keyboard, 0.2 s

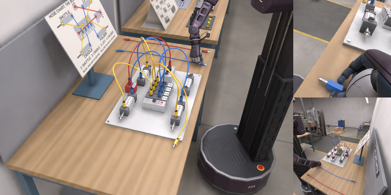R 326 966 1495, 41 91 -12, -38 5 -92, 8, tips 13 25 104, 13 55 105, 5 37 62, -8 34 56, -18 33 50. Base. Camera 1839, 0 64 77, 100 1 0

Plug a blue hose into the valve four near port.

> x5 thumb 0 2 0 index 0 -2 0
